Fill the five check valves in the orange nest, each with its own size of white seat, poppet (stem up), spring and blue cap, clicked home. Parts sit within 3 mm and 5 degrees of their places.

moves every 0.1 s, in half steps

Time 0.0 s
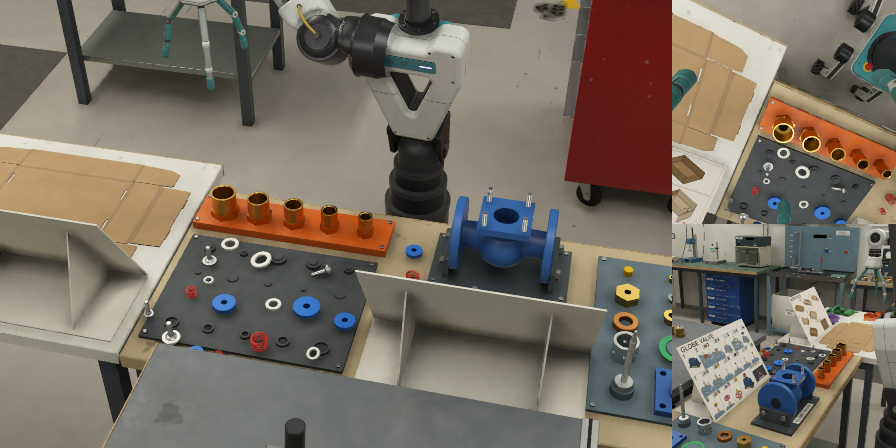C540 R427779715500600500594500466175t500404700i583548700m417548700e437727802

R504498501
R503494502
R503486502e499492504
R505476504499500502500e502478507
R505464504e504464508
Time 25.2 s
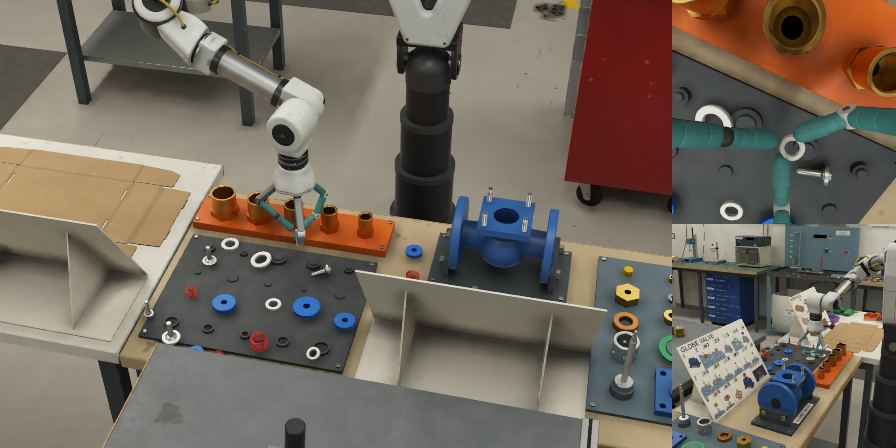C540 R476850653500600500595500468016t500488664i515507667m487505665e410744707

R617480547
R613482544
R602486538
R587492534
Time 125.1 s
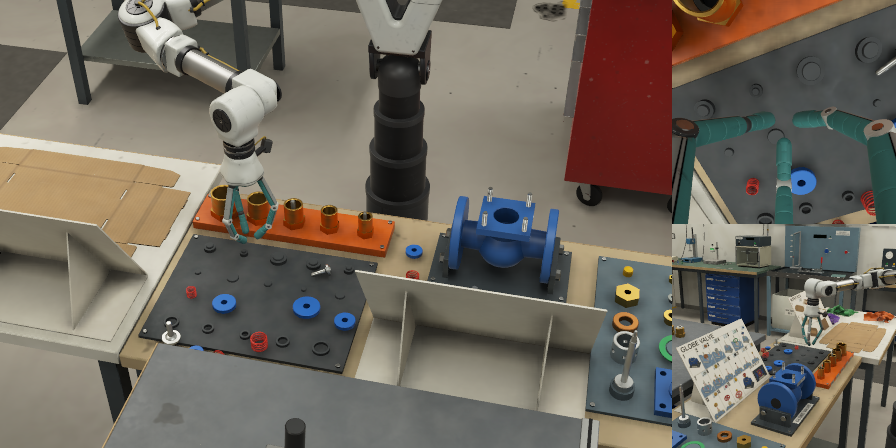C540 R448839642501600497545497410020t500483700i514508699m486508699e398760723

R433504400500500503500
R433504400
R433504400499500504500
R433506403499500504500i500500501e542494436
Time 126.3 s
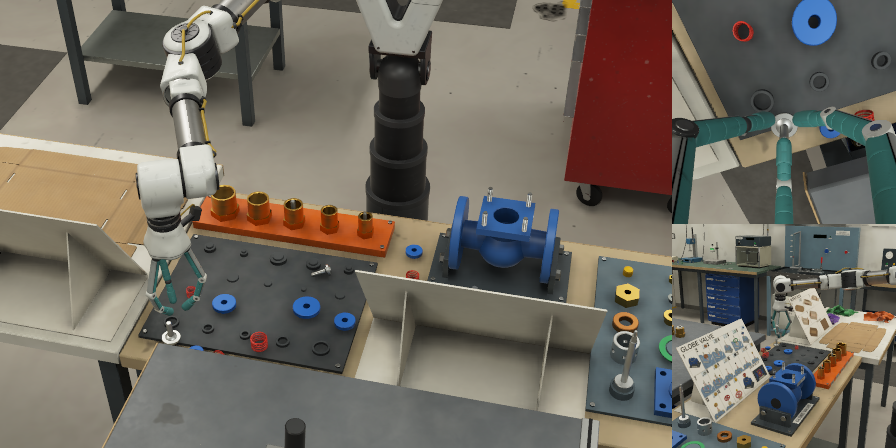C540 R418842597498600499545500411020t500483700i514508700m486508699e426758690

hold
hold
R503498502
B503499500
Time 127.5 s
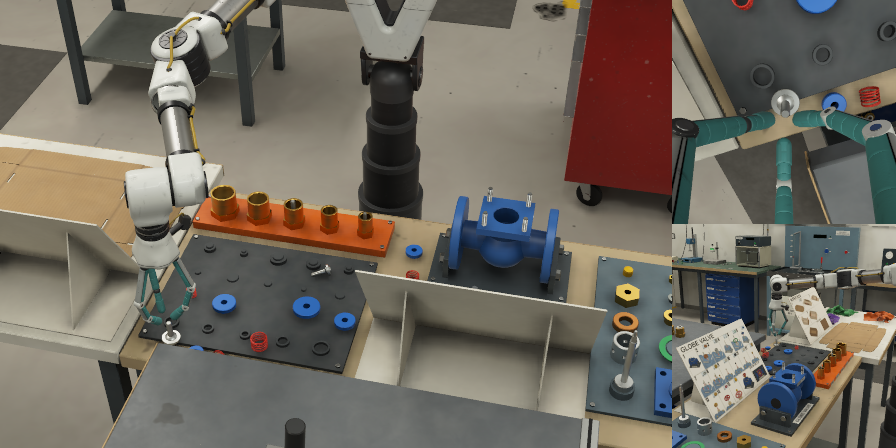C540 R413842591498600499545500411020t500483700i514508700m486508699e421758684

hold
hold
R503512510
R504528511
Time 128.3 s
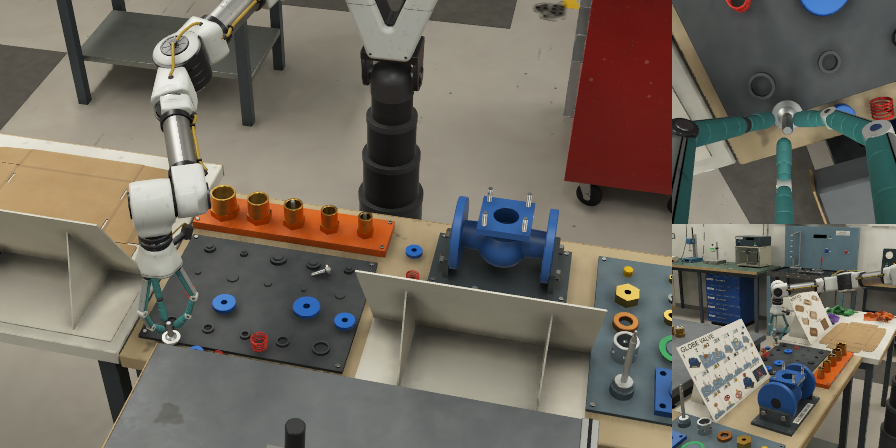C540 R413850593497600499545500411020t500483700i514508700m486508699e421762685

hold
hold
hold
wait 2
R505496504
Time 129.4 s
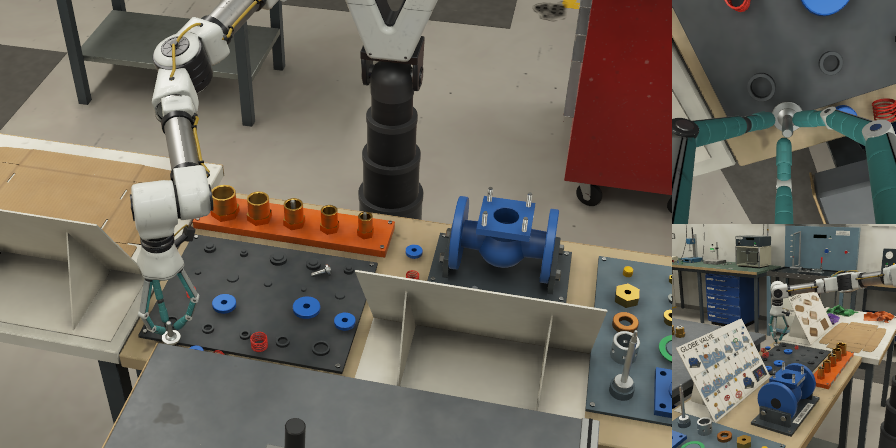C540 R414850593497600499545501411020t500483700i514508700m486508699e421762685

Rt500503500i497498500m501499501
Rt500505500i495497500m503498501
Rt500505500i495497499m504498500
Rt500504500m505497500
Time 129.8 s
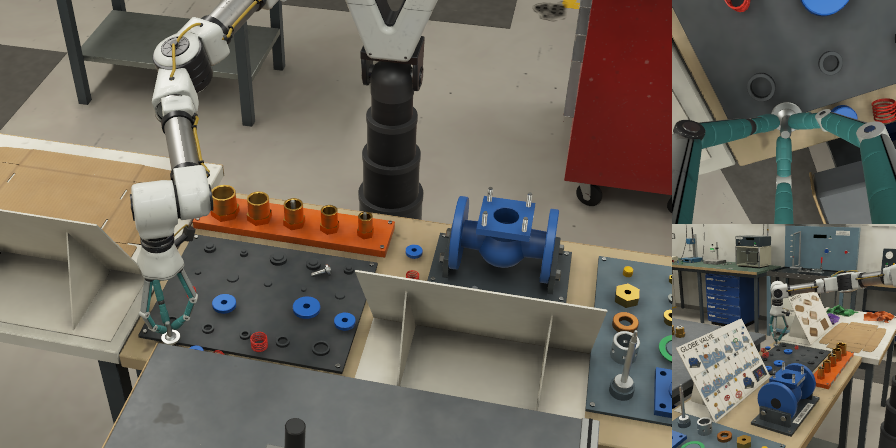C540 R414850593497600499545501411011t500489699i510505700m489507700e421762685

R503498502t500504499i494497498m506497498
Rt500507497i489494496m510494496
R503496502t500500501i499500500m502499500
R503490502t500499501i499500500m502500500
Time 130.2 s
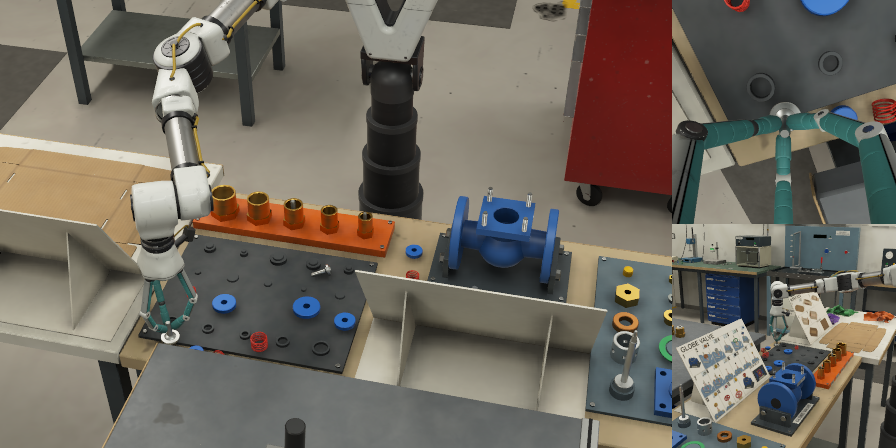C540 R414850593497600499545501411008t500490700i510505700m490505700e421762685

R505482504t500504499i493497498m507497498
R506472512t500509496i488494495m512494495
R511464526t500506497i491496496m509495496
R519460555t500502499i494497498m506497498
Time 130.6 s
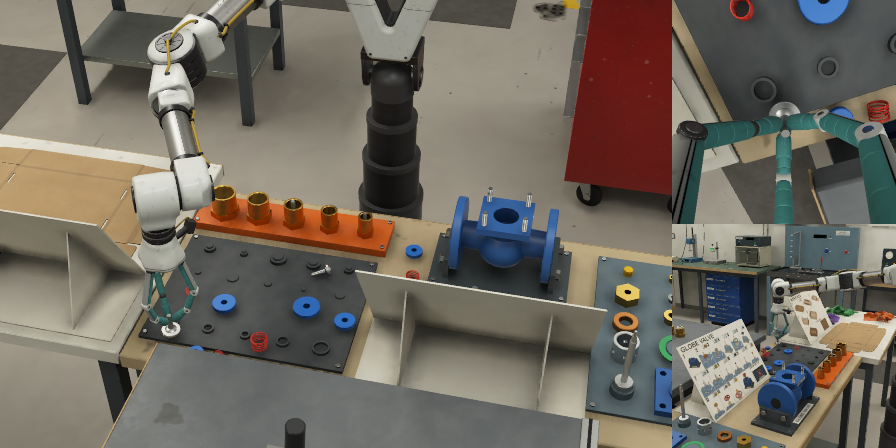C540 R415846595496600499545501411006t500492699i509504699m491505700e418761687

R529464580t500502499m507497497e424490570
R536468604t500506498i489495496m510495496
R541470617t500507498i488495495m511494495
R545472623t500508498i487494495m512494495
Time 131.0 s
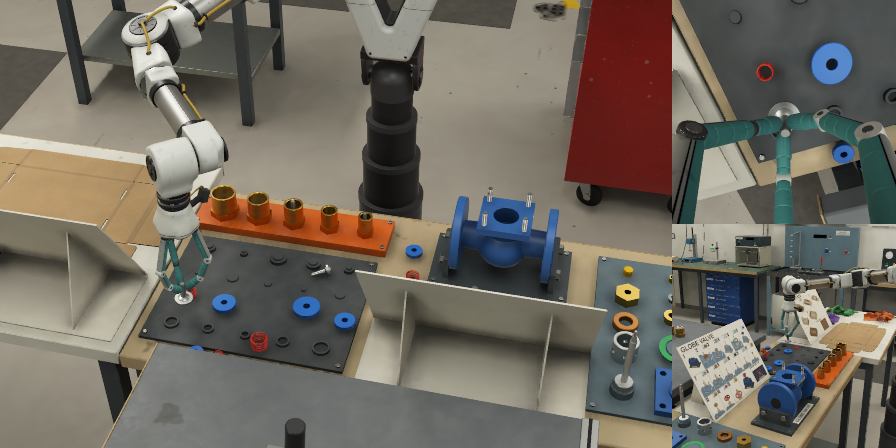C540 R420840613496600498545500411006t500492699i509504699m491505699e404760701

R545472625i487495495
R545472625t500507498i488495496e445490589
R545472625t500505498i489496496m510495496e451484583
R545474625t500504499i491497497m508496497e457482583
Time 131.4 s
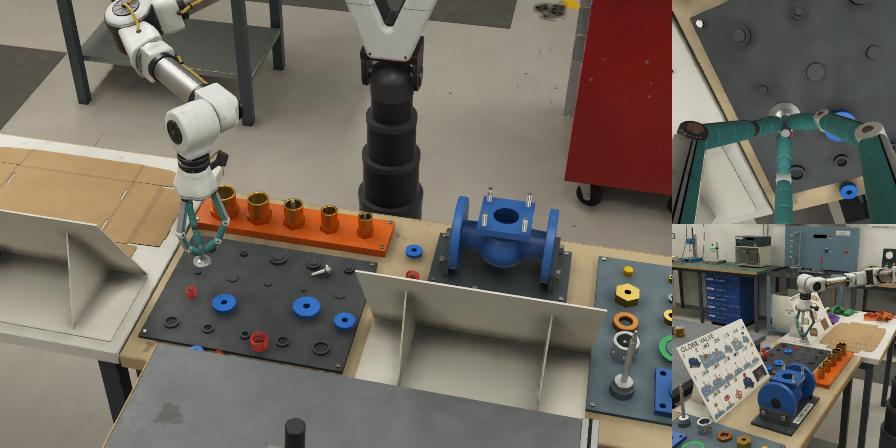C540 R428836635496600498545500411006t500492699i509504699m491505699e393758718

R546474624t500503499i492497497m507497497
R546474624
R546474624t500502499i493498498m507497498
R545472623
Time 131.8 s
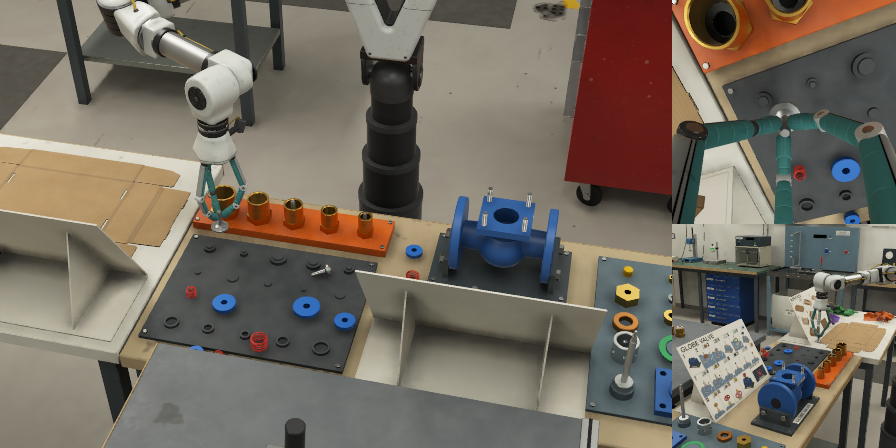C540 R435832657496600498545500411007t500491699i509504699m490505700e386755732

R544474620t500503499i492497497
R538476602t500504499i491497497m508496497
R530482579
R519490547
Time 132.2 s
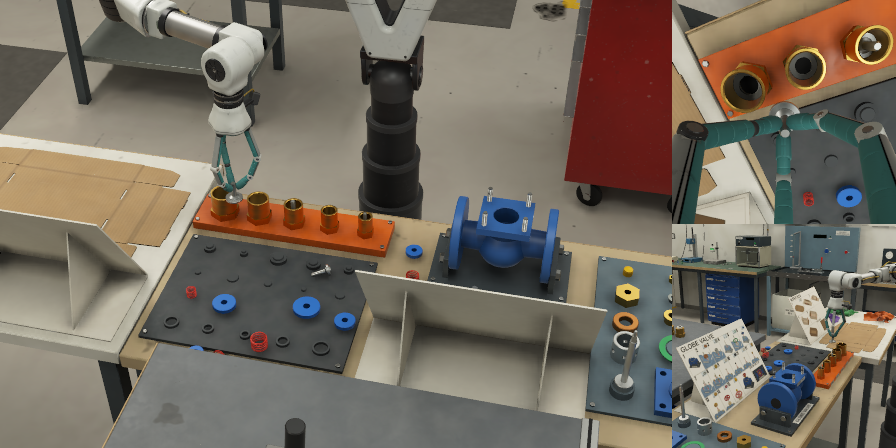C540 R441828674496600498545500411007t500491699i509504699m490505700e383753743

Rt500503499i492497497m508497497
Rt500502499i493498497m507497497
hold
Rm506498498
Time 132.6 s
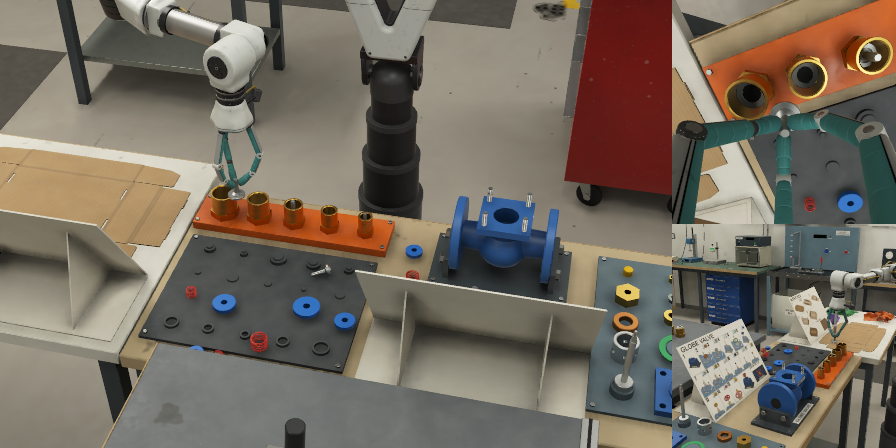C540 R441828675497600499545501411007t500491699i509504699m490505699e383753744

Rt500505498i490496496m510496496
R502496501t500508498i486494495m514494495
Rt500508497i485494494m515493494
R500496500i485493494
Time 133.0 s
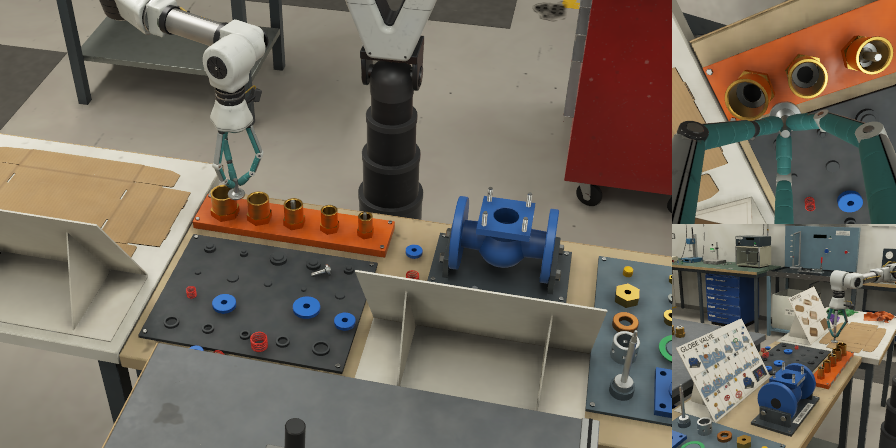C540 R441828675497600499545501411006t500492698i509504699m491505699e383753744

Rt500506498i487494495m513493495
hold
Ri486494495
Ri487495495m513494495
Rt500506498m512494495
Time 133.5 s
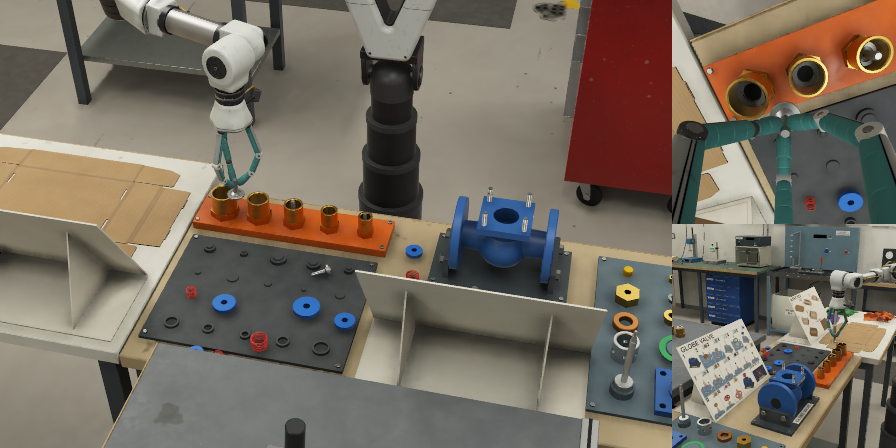C540 R441828675497600499545501411006t500492699i509504699m491505699e383753744

B497504500
Rt500505499i488496496m512495496 B489513500
B481522500
R513494503m511495496 B478526501
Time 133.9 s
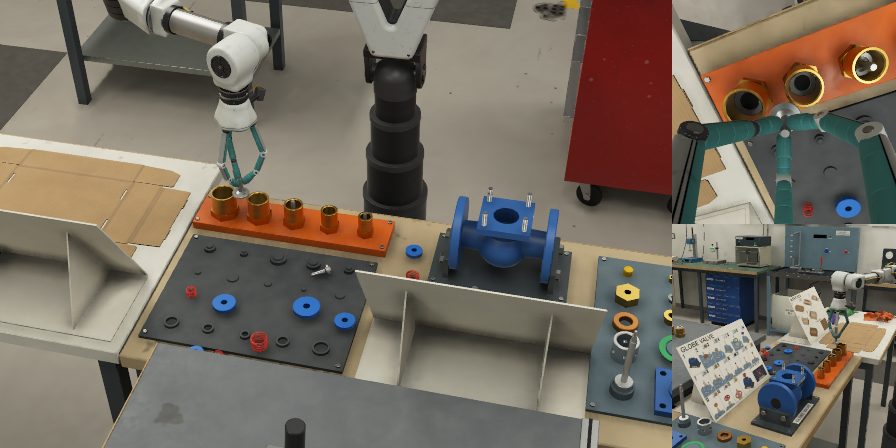C540 R447828679497600499545500411006t500492699i509504699m491505699e392753748

Rt500504498i490497496m510496496 B483521501
Rt500501499i493498497m507497497
Ri493499498m506498498
Rt500503499i491497497m509497497
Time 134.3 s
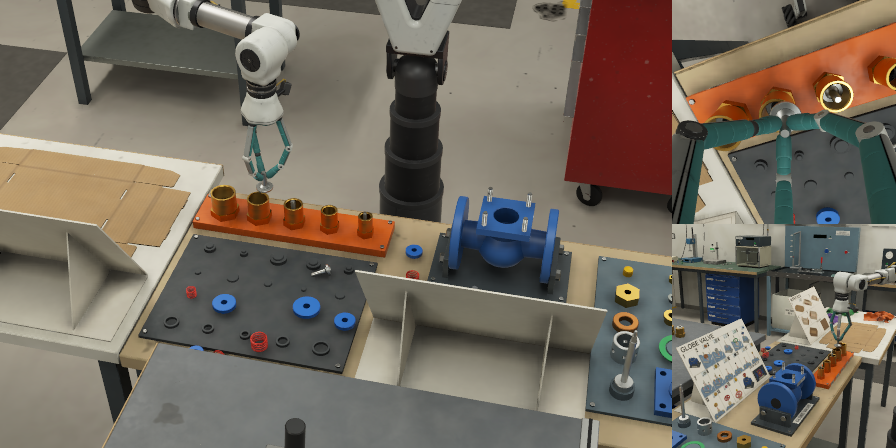C540 R455828680496600499545501411007t500491699i509504699m490505699e395753750

Rt500507498i486495495m514494495
Rt500508497i485494494m515493494
Rt500507498
Rt500506498i486495495m513494495
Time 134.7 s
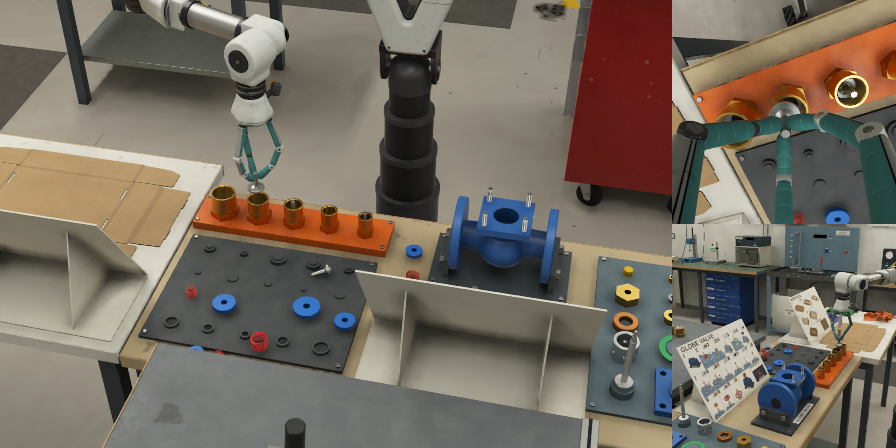C540 R451828681497600499545500411006t500492698i508504699m491505699e394752750

Ri487495495
Rt500505498m512494495
Ri488496495m512495495
Rt500504499
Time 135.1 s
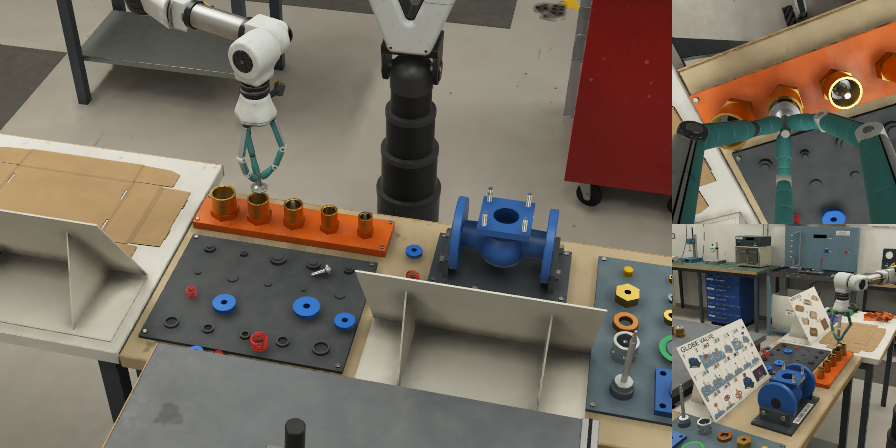C540 R453828681497600499545501411006t500492698i508504699m491505699e395753749

Rt500505499i487495495m513494495
R500502500501500498500t500506498i486495494m514493494
R494514495503500492500i486495495m513494495
R486528492504500488500t500505498i487496495m512495495
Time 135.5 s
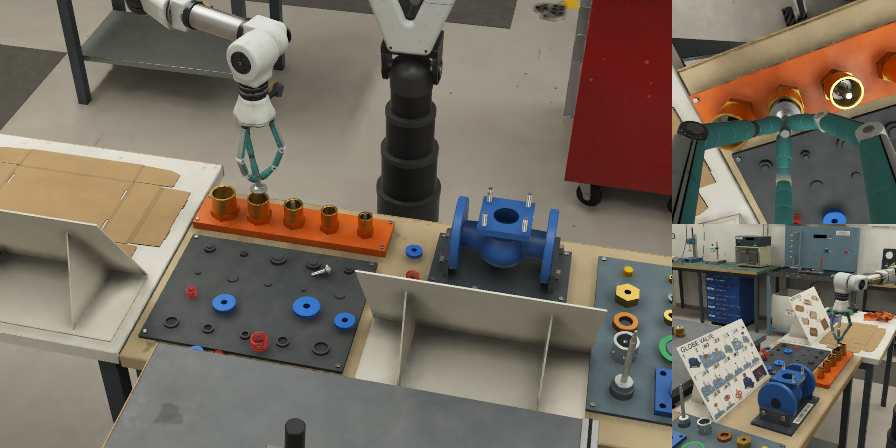C540 R452829680498600500545501411006t500492699i508504699m491505699e394753750

R489534494503500490500i488496496
R495536496
R502538501t500506498i486495495m514494495
R503538500
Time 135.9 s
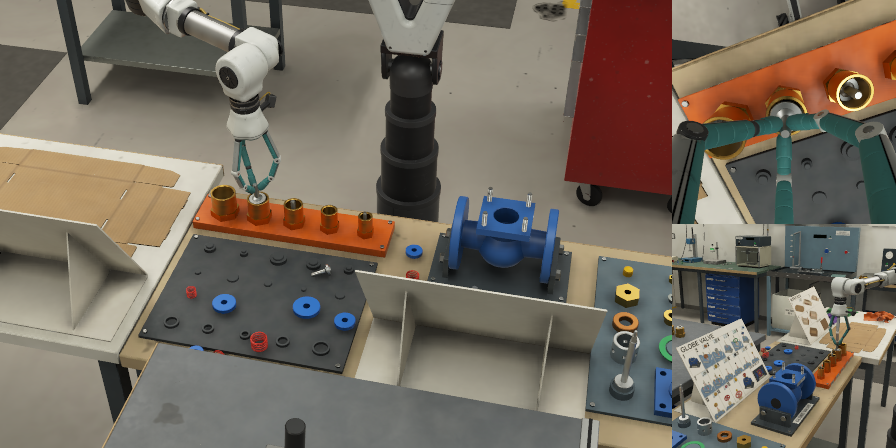C540 R451836679503600501545500411006t500492699i509504699m491505699e394754751

R502534501
R502522501m513494495
R503510502i486496495
R503502502t500505499i487496495
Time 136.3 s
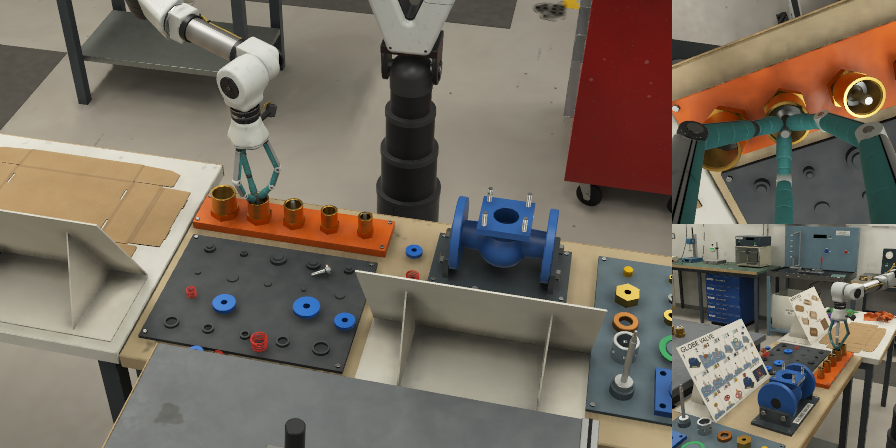C540 R451841680503600501545500411006t500492699i508504699m491505699e395756751

hold
Rm512494495
Rt500503499i489497496m511495496
Rt500502499i493498497m507497497
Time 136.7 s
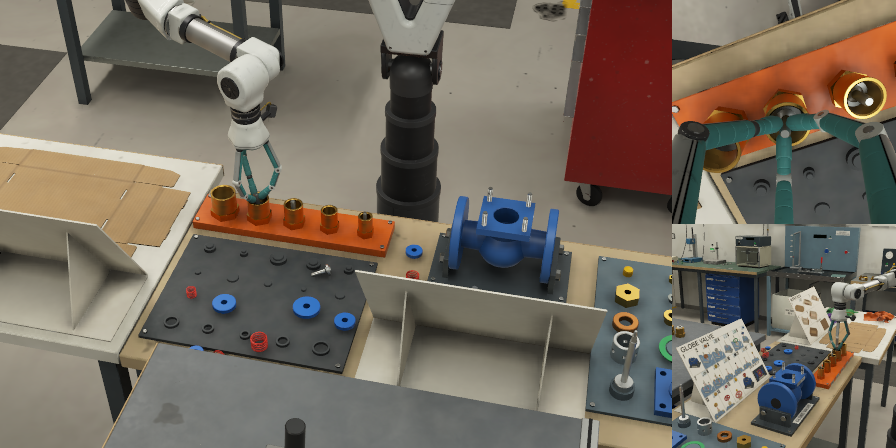C540 R451841680503600501545500411006t500492699i508504699m491505699e395756751

Rt500501500i498499500m502499500
Rt500499500i501500500m499500500
Ri501501500m499501500
Rt500498500i501501500m499501500
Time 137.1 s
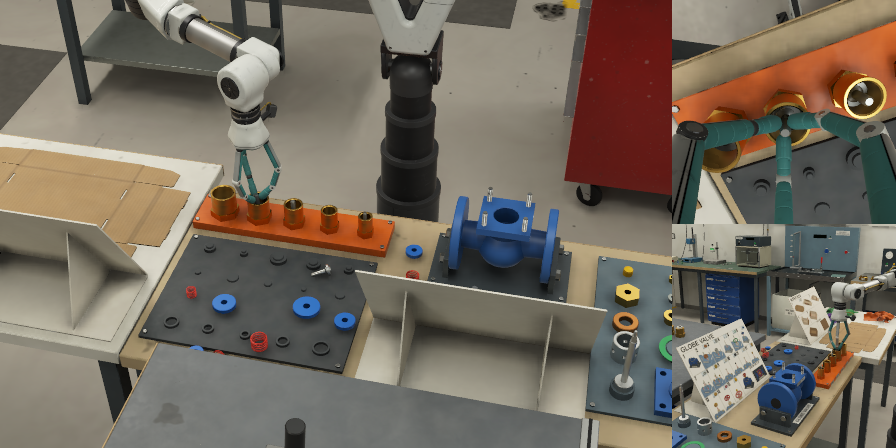C540 R451841679503600501545500411009t500491699i510505699m489506700e395756751

Rt500498500i501501500m499501500
hold
hold
hold
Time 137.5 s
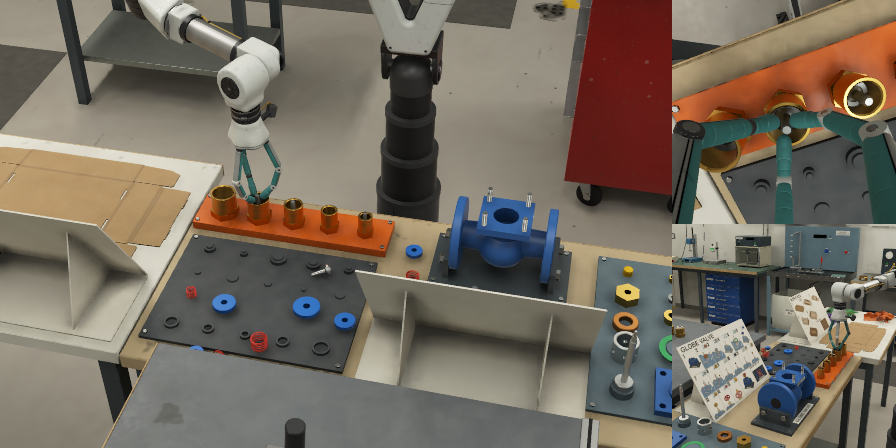C540 R451841679503600501545500411013t500489699i512506700m488507700e395756751

R502490501m501500500
R502482501
R502472501i499500499
R503470502
